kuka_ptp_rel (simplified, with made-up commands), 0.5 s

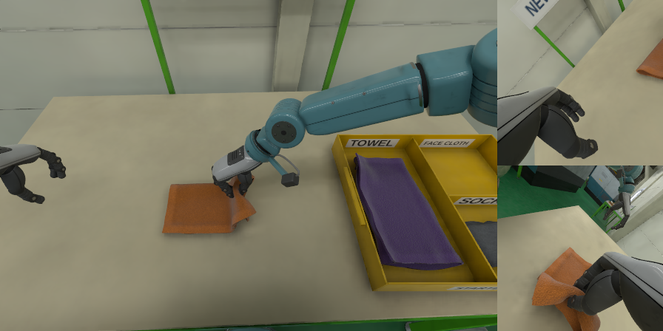R joints 102 21 -120 97 106 -26 -23, 439 4 81, 1 -1 -100, 6 100 -1, 4, tips 14 31 125, 20 50 126, 3 51 125. L joints 9 69 -2 117 61 -63 15, 455 390 134, -1 1 -100, -98 21 1, 47, tips 15 -16 124, 21 -78 125, 4 -77 125. Torso joints 306. Base. Head -5 52. Camera 144 -6 554, 62 -5 -79, -8 -100 0

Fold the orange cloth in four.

R: PTP_REL {A1 0.18, A2 -0.87, A3 0.38, A4 -0.50, A5 0.09, A6 -0.33, A7 0.60}
R: GRIP(0.0)
L: PTP_REL {A1 -0.14, A2 0.03, A3 0.11, A4 -0.03, A5 0.06, A6 0.08, A7 -0.06}
L: GRIP(46.3)
